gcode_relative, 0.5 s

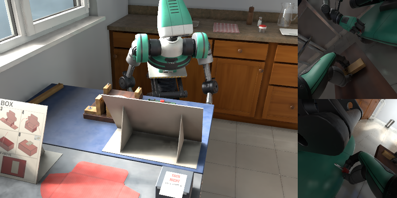R 218 -89 281, -28 0 -96, -1 100 0, 14, tips 14 33 124, 23 62 125, 6 62 125, -10 43 56, -22 42 51. L 437 67 316, 0 -5 -100, 31 95 -5, 20, tips 16 -30 124, 24 -65 125, 7 -65 125, -10 -42 56, -22 -42 51. Base. Camera 1994 -347 1542, -88 9 -46, 10 99 0

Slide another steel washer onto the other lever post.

T1 G91 G1 X0.0 Y0.0 Z0.0 A0.0 B0.0 C0.0 S0.0
T2 G91 G1 X-17.5 Y-55.2 Z-33.7 A0.1 B-0.3 C-0.1 S5.1
